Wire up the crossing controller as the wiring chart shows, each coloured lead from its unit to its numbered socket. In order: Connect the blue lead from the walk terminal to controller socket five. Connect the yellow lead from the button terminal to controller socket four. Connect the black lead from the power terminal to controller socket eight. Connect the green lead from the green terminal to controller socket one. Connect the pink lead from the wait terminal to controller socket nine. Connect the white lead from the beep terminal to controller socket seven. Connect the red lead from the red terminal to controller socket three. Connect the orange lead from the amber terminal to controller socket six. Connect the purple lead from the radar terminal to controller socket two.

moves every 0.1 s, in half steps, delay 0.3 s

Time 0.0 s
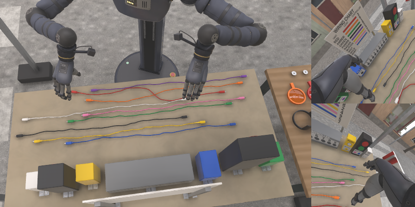C568 R416747374500600500471500404096t515488623i521606624m504606625r487607622l472604602e372731451 L537732368500600500529500596096t515512623i521394624m504394625r487393622l472396602e610721421

hold
Lm500502500
Li498500500m500519499r500511501l500502501
Li496500500m500544485r500542494l502524507
Li495500500m502556462r502564467l506554496
Lm502542456r503552448l507562468
Li498500500m502519468r502524454l504539454
Lr501504475l502512462
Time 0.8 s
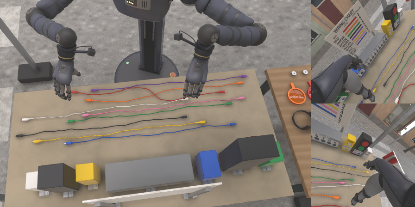C568 R416747374500600500471500404096t515488623i521606624m504606625r487607622l472604602e372731451 L537732368500600500529500596087t515512623i518395624m504426618r487421620l473410608e610721421

Lm500502493
Lm500500495r500500498
Rm500498500 Lr500500498l500500498
Ri498500500m500481499r500489501l500498501
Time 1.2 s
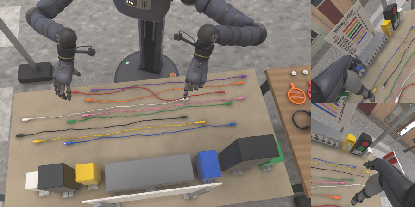C568 R416747374500600500471500404096t515488623i521606624m504606625r487607622l472604602e372731451 L537732368500600500529500596072t515512623i516395624m506456579r490460569l478461563e610721421

Ri496500500m500456485r500458494l502476507
Ri495500500m502444462r502436467l506446496
Rm502458456r503448447l507438468
Ri498500500m502481468r502475456l504461454
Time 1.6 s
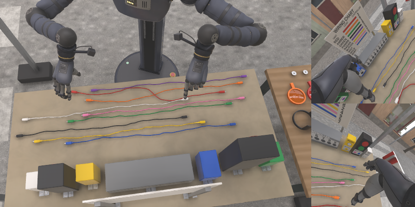C568 R416747374500600500471500404096t515488623i521606624m504601625r487605622l472604603e372731451 L537732368500600500529500596072t515512623i516395624m506456574r490460566l478461560e610721421

Rl502488462
Rm500498493
Rm500500495r500501495l501500494
Rr500500498l500500498
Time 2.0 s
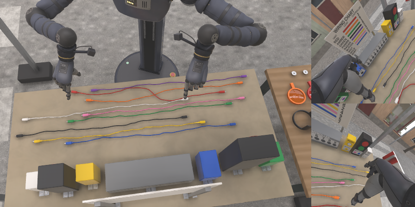C568 R416747374500600500471500404071t515488623i516604624m506544580r490539572l478538570e372731451 L537732368500600500529500596072t515512623i516395624m506456574r490460566l478461560e610721421

R503502502499500497500r500500498
R509506504501500491500r500500498e497500505
R516510506502502487500r500500498e493498507
R521512509502504482500e492498509
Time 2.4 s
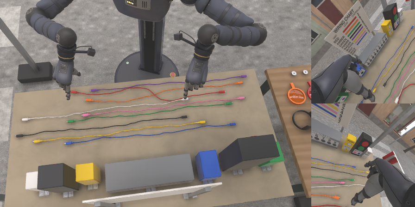C568 R416747374500600500471500404072t515488623i516605624m506544574r490540568l479539560e372731451 L537732368500600500529500596072t515512623i516395624m506456574r490460566l478461560e610721421

R527516511502504475500r500501499e491500513
R533518515504506469500e488500518
R539520521507508464500e488500518
R544520525511510459500e482498524
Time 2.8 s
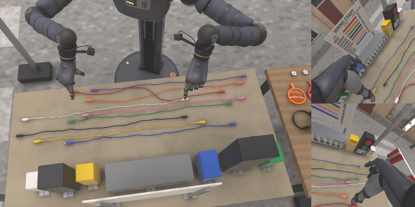C568 R421750375512599501469505405072t515488623i516605624m506544574r490540567l478539560e371731452 L537732368500600500529500596072t515512623i516395624m506456574r490460566l478461560e610721421

R548518530513514451500e482498527
R550514533518518447500e481498528
R551510539525524442500e483498529
R551504542530528438500e479496534
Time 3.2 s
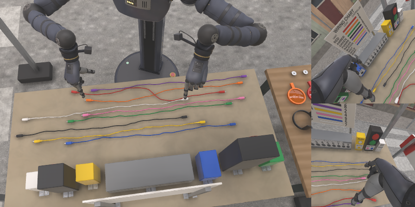C568 R431754380540591505466520408072t515488623i516605624m506544574r490540566l478539560e368731456 L537732368500600500529500596072t515512623i516395624m506456574r490460566l478461560e610721421

R551496542536532432500e481496535
R550484541542538427500e479492539
R547468534545542422500e480492540
R542450521547544419500e484490535
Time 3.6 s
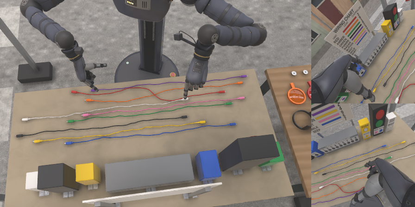C568 R443755388573567509466548419072t515488623i516605624m506544574r490540566l478539560e364730463 L537732368500600500529500596072t515512623i516395624m506456574r490460566l478461560e610721421

R535432505547544419500e487488527
R525418488543542418500e489488519
R514410478540540419500e494492513
R498410470540540419500e492488512
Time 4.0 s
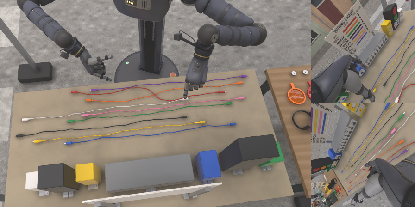C568 R455744394599506491490589456072t515488623i516605624m506544574r490540566l478539560e360729471 L537731368500600500529500596072t515512623i516395624m506456574r490460566l478461560e610721421

R482414466541540417500e492486512
R465424462545542415500
R452436460547540416500
R440450460547540416500
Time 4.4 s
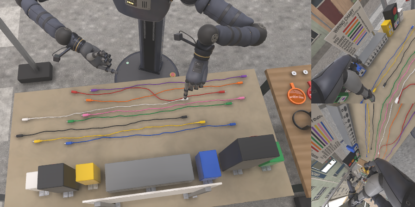C568 R456722387578457455539590481072t515488623i516605624m506544574r490540566l478539560e358726474 L537732368500600500529500596072t515512623i516395624m506456574r490460566l478461560e610721421

R430466460544542416500
R422480465542542420500
R418492471537542424500e497490505
R416504478533544429500e497486501
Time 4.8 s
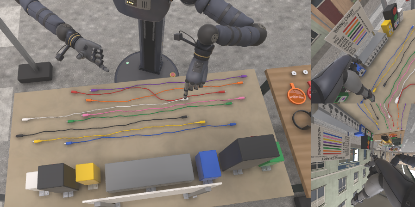C568 R442709377524446419583554488072t515488623i516605624m506544574r490540566l478539560e356723477 L537732368500600500529500596072t515512623i516395624m506456574r490460566l478461560e610721421

R417516488532544430500e499492502
R420526497530546434500e497492501
R421538507528546440500e497486501
R426544518528546444500e496486502
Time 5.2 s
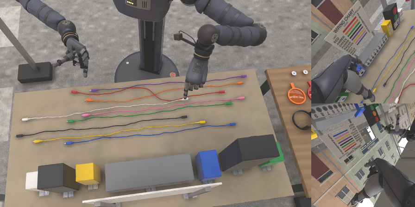C568 R422709371470473408594507467072t515488623i516605624m506544574r490540566l478539560e356720478 L537732368500600500529500596072t515512623i516395624m506456574r490460566l478461560e610721421

R429548527526548447500e501490498
R437550537524548453500e502492497
R444550544523548458500e501490496
R449548550520548463500e501492496
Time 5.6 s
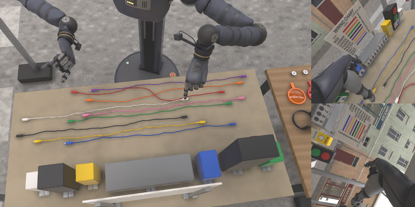C568 R403720374437514424573478435072t515488623i516605624m506544574r490540566l478539560e355718478 L537732368500600500529500596072t515512623i516395624m506456574r490460566l478461560e610721421

R456544555518546469500e499490497
R461540558518544473500e498490499
R465536559516542477500e498490499
R470530559514540483500e498490499
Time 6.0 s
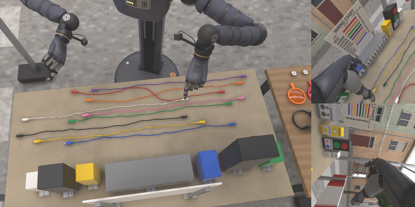C568 R391732385424547455537473411072t515488623i516605624m506544574r490540566l478539560e355716479 L537732368500600500529500596072t515512623i516395624m506456574r490460566l478461560e610721421

R474524557513538487500e499494497
R479518553512534489500e499492497
R484514549510530492500
R487510544511526495500
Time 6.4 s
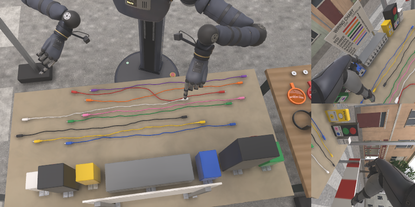C568 R383740400424563485503480402072t515488623i516605624m506544574r490540566l478539560e354714479 L537731368500600500529500596072t515512623i516395624m506456574r490460566l478461560e610721421

R489508538508522496500
R492506530507518497500e497494501
R493504524506514499500e498492499
R496502517503510499500e502498497
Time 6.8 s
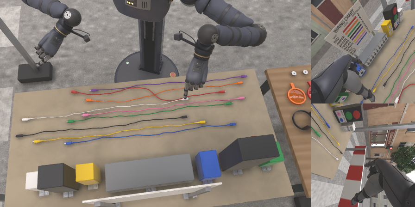C568 R380743410426567504483487402072t515488623i516605624m506544574r490540566l478539560e354713479 L537732368500600500529500596072t515512623i516395624m506456574r490460566l478461560e610721421

R498500511e503498499
R499500504502502501500
hold
hold
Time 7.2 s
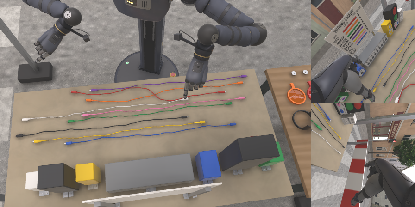C568 R379744417428568515471491405072t515488623i516605624m506544574r490540566l478539560e354713479 L537731368500600500529500596072t515512623i516395624m506456574r490460566l478461560e610720421

hold
B507500500
B521500500
B534500501
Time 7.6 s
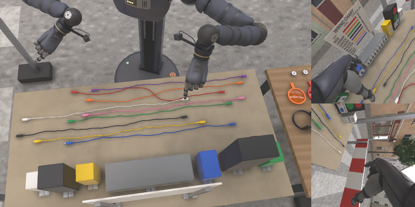C568 R379744417428568516471491405072t515488623i516605624m506544574r490540566l478539560e355712479 L537732368500600500529500596072t515512623i516395624m506456574r490460566l478461560e610720422

R494506487501500498500 B538500501
B532500501
B517500501
B505500507
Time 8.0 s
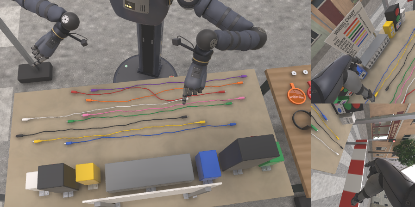C568 R377744411428568515471491405072t515488623i516605624m506544574r490540566l478539560e352712471 L536731362500600499529501596072t515512623i516395624m506456574r490460566l478461560e608720414

B504500520
R509492516 B509500537
L503502495 B515501551
R500508478 L501510481 B518501561
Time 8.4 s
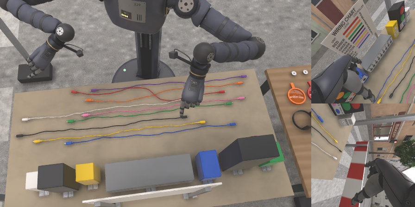C568 R374745398428568515472492404072t515488623i516605624m506544574r490540566l478539560e350712461 L534732351500600500528499596072t515512623i516395624m506456574r490460566l478461560e606720406

B520501566
B520501566
B519501563
B516501555
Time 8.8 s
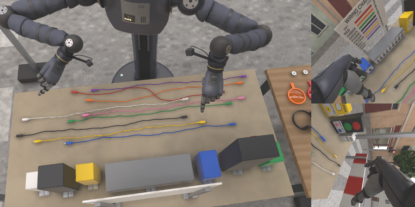C568 R389745373427568503488492401072t515488623i516605624m506544574r490540566l478539560e353712436 L554732354500600500512500599072t515512623i516395624m506456574r490460566l478461560e615720419

B512501542
B508500526
L496498499 B504500510
R494498506
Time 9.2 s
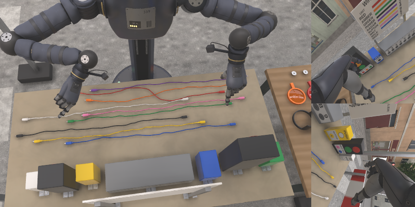C568 R409744351427568489507491401072t515488623i516605624m506544574r490540566l478539560e363712402 L575731362500600500493500600072t515512623i516395624m506456574r490460566l478461560e623720436

hold
R498500503
L499502497
hold
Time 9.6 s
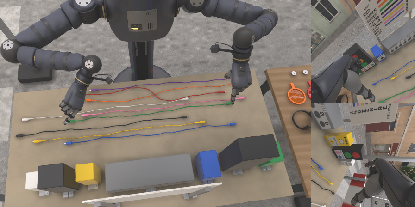C568 R413744347428568487510491401072t515488623i516605624m506544574r490540566l478539560e367712394 L578731363500600500490500600072t515512623i516395624m506456574r490460566l478461560e625720440

hold
hold
R500502486t500504501i500496501 L499502502500500493500t500496501i500504501
R501506467t500512501i499489501 L501510498500500486500t500488501i499511501
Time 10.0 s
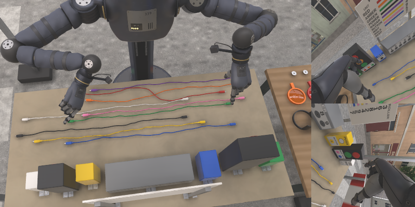C568 R413745347428568487510491401072t515488623i516605624m506544574r490540566l478539560e366712395 L578732362500600500490500600072t515512623i516395624m506456574r490460566l478461560e625720440

R499518458t500511501i500488501 L507524493500498478500t500489501i500512501
R495532461500498500500t500513500i500486500 L517542490499498473500t500487500i500514500
R484550484t500512500i500487500 L525562488497498469500t500488500i500513500
R473564508t500513500i500487500 L532580488497498469500t500487500i500513500
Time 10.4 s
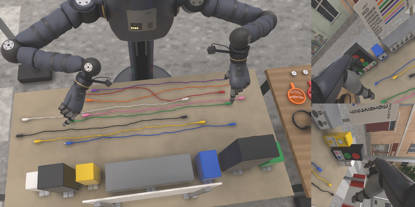C568 R412745342428568487510491401060t515495624i515597625m506544574r490540566l478539560e367713394 L579733362507600500490501600060t515505624i515403625m506456574r490460566l478461560e624721438

R472574505498498499500t500514500i500487500 L535588487498498470500t500486500i500513500
R473578489t500512500i500488500 L534590485499498473500t500488500i500512500
R476582479500498500500t500510500i500488500e495516511 L534592482500498476500t500490500i500512500
R479582474t500509500i500489500e501516503 L536594483500498476500t500491500i500511500
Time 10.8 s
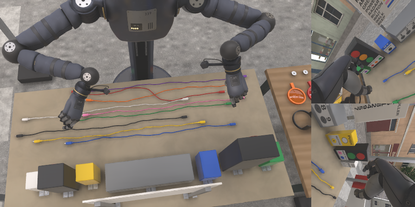C568 R408758339428568486510491401037t515510624i515581625m506544574r490540566l478539560e366716396 L586748359530595499489505599037t515490624i515419625m506456574r490460566l478461560e624724439

R482578473500498500500t500509500i500496500e507520497 L533594486500498476500t500491500i500504500
R481578478t500504500i500498500 L531594487501498477500t500496500i500502500
R483580479t501509498i501489497m500500499r500500499l501500499 L529594486502498479500t500491498i501511497m500500499r500499499l501500499
R485580480t500502500i500497500m501500500r500499500l501500500 L528594487502498479500t500498500i500503500m501500500r500499500l501500500
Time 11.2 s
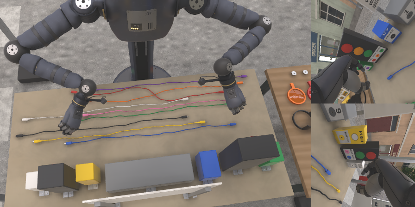C568 R404773335428568486511491401020t515521624i515569625m506544574r490540566l478539560e365721399 L593766356545589499489507599020t515479624i515431625m506456574r490460566l478461560e622730441

R487576484500498500500t501511497i501490497m500500499r500500499l500500499 L525594488501498477500t501489497i501510497m500500499r500500499l500500499
R492568487t502522492i503481492m500500497r500500497l500500498 L520588492500498478500t502478492i503519492m500500497r500500497l500500497
R494556491t500503500i500498500m499500500r500501500l500500499 L513576494501500481500t500497500i500502500m499500500r500500501l500500499e477536487
R496546495t500506499i501495499m500500499r500500499l500500499 L508562496499500483500t500495499i500505499m500500499r500500499l500500499e480530487
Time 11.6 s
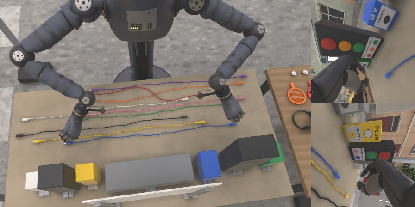C568 R399793330428568486512492401008t516530624i516561624m507544574r490540566l479539559e367727398 L601789353561579502488507599008t515470624i516439624m507457574r490460566l479461560e619739439

R497534498t499488504i498513504m500500502r500500502l500500502 L504544498499500487500t499512504i498487504m500500502r500500502l500500502
R500524500e505504496 L500530500500500493500m500500502
Rt499490502m500500502 L500514500
R500502500 L500504500
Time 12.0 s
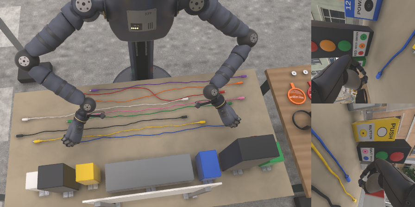C568 R398805328428568485513492401000t516539622i517553622m506544572r490540564l478539558e370732397 L604805351572569502488509599000t516461622i517447622m506457572r490460565l479461558e614748437

Lt500501500
R500500500501498498500
hold
hold
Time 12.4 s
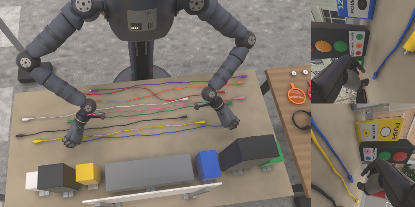C568 R398808328428568485513491401010t515529624i515564625m506544574r490540566l478539560e371733396 L604807351573568502489509599010t515471625i515436625m506456575r490460566l478461560e612750436

R499508504500498500500 L502508504500504500500
R499516509500496500500 L503516507500506500500
R499524509499496502500 L504524508500506500500
R500528507499496502500 L503528507500508500500
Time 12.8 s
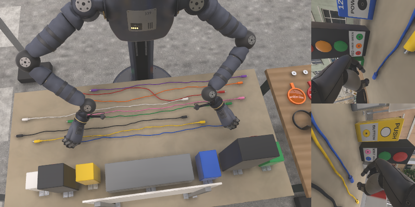C568 R398808328429568484514492401010t515529624i515565625m506544575r490540566l478539560e371733396 L604807351573568502489509599010t515471624i515436625m506456575r490460566l478461560e612750436

R502526504 L501528503
R502522501t500504500i500497500 L499526502t500495500i500503500
R500518500i500496500 L500520500i500504500
R500512500t500504500 L500512500t500495500
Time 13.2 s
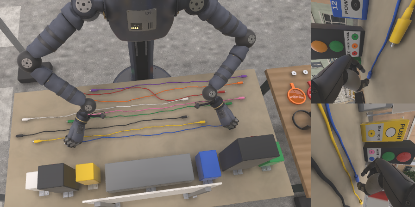C568 R398813330429568482517492402010t515529624i515565625m506544575r490540566l478539560e371735397 L605813353574568498494509599010t515471624i515435625m506456575r490460566l478461560e612750438

R500506500t500504500i500496500 L500508500t501495500i500504500
Ri500496500 Lt502495500i500504500
Rt502504500i501496500 Lt503495500i500499500
Rt502503499i500496499 Lt504494498i501505498m500500499
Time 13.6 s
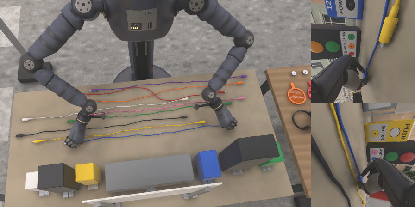C568 R398816330429568482517491402005t513533624i515561625m506544574r490540566l478539560e373737396 L605816353574568498495509599004t512467624i515439625m506457575r490460566l478461560e611752438

Rt503512496i502488495m500500497r500500498l501500498 Lt505486495i503514495m500500497r500500498l501500498
R498498499t504521492i503480491r500500497 L500498500t506478491i504522491r500500497
R498486499501498498500t505523491i504478491m500500497l501500497 L496484499t505477491i504523490m500500497l501500497
R498474499500496500500t504520493i503482493m500500497r500500497l501500497 L491468499500502500500m500500497r500500497
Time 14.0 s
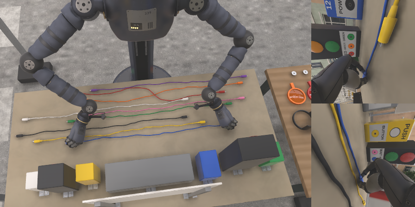C568 R398816330429568482517491402003t513534624i516559626m506544574r490540566l478539560e373737396 L605816353574568498494509599002t512465624i516440625m506456574r490460566l478461559e611752438

R498472499499490502500t503513496i502490496m500500497r500500497 L482460498501510498500t503485494i501516494m500500497r500500497l501500497
R500474500502482501500t502510497i501492497m500500497l501500498 L472462498502522497500t503491497i500509497m500500497
R498476499503474502500m500500497r500500497l500500498e474468517 L455464496502528497500m500500497r500500497l500500498
R495476497502470504500m500500497l500500498 L440464493502532494500m500500497l500500498
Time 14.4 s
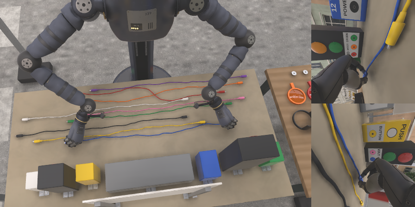C568 R398814330429568481518492402001t514535624i516557625m506544571r490540563l479539557e371735397 L604813352573568498495509599000t513463624i517441625m506456571r490460563l479461557e612751438

R494476494504468505500m500500497r500501497l500500498 L425468490498534492500m500500497r500499497l500500498
R494480494505468503500 L417472488497534491500e494504484
R494482491505470503500m500500497r500501498l500501498 L410478488497534491500m500500497l500499498e487510477
R493484488505470503500 L406482485498532492500r499499498
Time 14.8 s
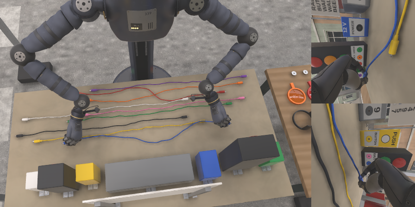C568 R398807328433566468539494408001t514535624i516558625m506544567r490540559l479539554e366729401 L592804350574565481519507598001t514465624i516441625m506456567r490460559l479461554e614748439

R492486487505468503500 L403486483497530493500
R492488487505468503500t502511497i502490497m500501499r499501499l500501499 L404490481497528493500m500499499r500499499l500499499
R493492486505468503500m500501499 L404492481499528494500
R491494484505468503500t502510497i502491497r500501499l500501499 L405496480501528496500r500498499l500499500e468520462
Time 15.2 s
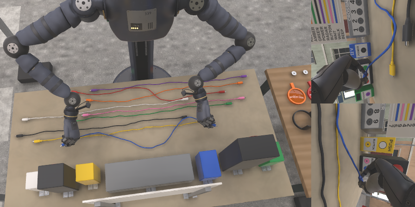C568 R397804326440566455559499420001t514535624i516558625m507544564r490541557l479540552e361723407 L572799347571559462543507590001t514465624i516441625m506456564r490459557l479460551e611750435

R491496484505468503500t502512496i501488496r500502499 L405498480502528497500e466516458
R491496482503470502500t502511496i501489496 L405498477504528498500e464516457
R492500480502468504500t502510497i501491497 L406502475506528499500e461514454
R493500478502468504500 L406504475507528497500e459510453
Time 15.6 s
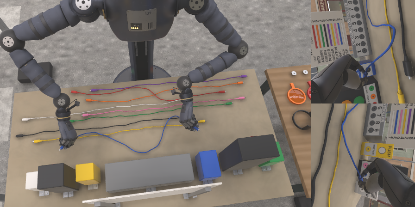C568 R396802323449566445575504434002t514535624i516559625m507545563r490542556l478541551e358719411 L553797343565556448559506580002t514465624i516441625m506455563r490458556l478459551e604756427

R495502479501468503500t502511497i502490497 L407504474508530496500t501488497i501511497e459504451
R495504479501468503500t502510497i502491497 L409506470509530497500t501489497i501509497e457498449
R493506478501468503500 L410508469511530498500t502487496i502512496e456492447
R494506477501468503500 L412510465514532497500t503484495i503514495
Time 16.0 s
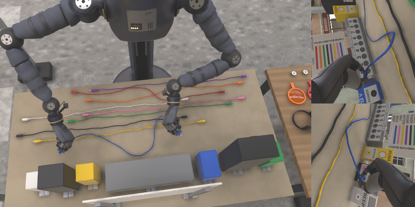C568 R394802318461566436589507454002t514535624i516558625m507545563r490543556l478541551e357718412 L531798337554557438575501566002t514465624i516441625m506455563r490457556l478458551e595760417

R493510478502468504500 L421514464514534497500t503482494i503516494
R494508477499468504500 L431514463512534496500t503480492i503519492
R497508479501470503500 L442516464509532497500t504478491i503521491
R499508480502474504500 L454516464507530497500t504477490i503522490
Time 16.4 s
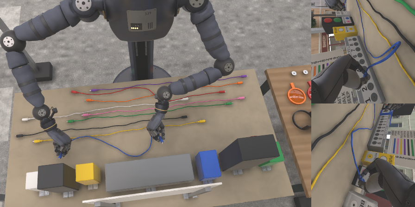C568 R393803313477566428597510478002t514535624i517559625m507545563r490543556l478541551e358721411 L510800330540561432588493547001t513464624i516441625m506455563r490457556l478458551e585758405

R499506483501478503500 L470516470507526497500t505478491
R500506486502482501500 L482514473504522498500t509480492
R500508486502490501500 L492512476503512499500
R501506484 L497510479t513486496i501514495
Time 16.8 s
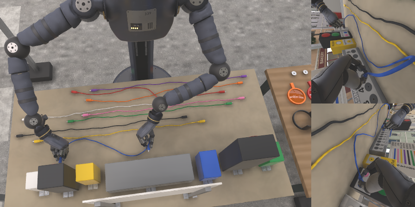C568 R393805307493566425599513502002t514535624i517559625m507545563r490543556l478541551e361725407 L495804321524565428597487521000t508461623i520443625m506455563r490457556l478458551e577753395

R502504489 L499506487t513491498i500507497
hold
Lt507490497
R499498502500498500500 Lt501490496
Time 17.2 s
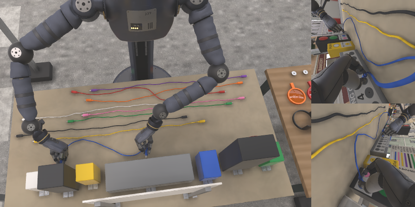C568 R393807304498566425599513509002t514535624i517559625m507545563r490543556l478541551e365728402 L493807315519566428598486513000t510463624i516442625m506455563r490457556l478458551e574749391

hold
Lt498490497
R501500498 L501500498498502499500
R501500491499502502500 L504500491494510498500
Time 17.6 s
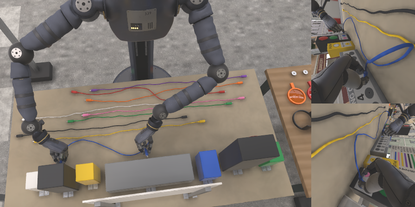C568 R393807304498566425599514509002t514535624i517559625m507545563r490543556l478541551e365728402 L493807315519566428598486513002t517464624i516441625m506455563r490457556l478458551e574749391

R502500482497504501500 L507500483489518498500
R502502482 L505502482
R502502487 L503502485497504501500
R502500489 L501498488
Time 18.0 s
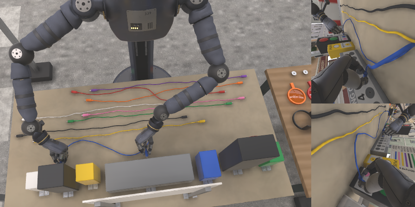C568 R393807303497566425599514508002t514535624i517559625m507545563r490543556l478541551e365728401 L494807314516564425599486509002t514465624i516441625m506455563r490457556l478458551e574748391

R501498491 L501500491
R501498488t501512496i501488496 L502500489t501487496i502512497
R500502486t501514495i501486495 L503502485t500484495i502514496
R500502486t501517494i502483493 Lt501482493i503516494
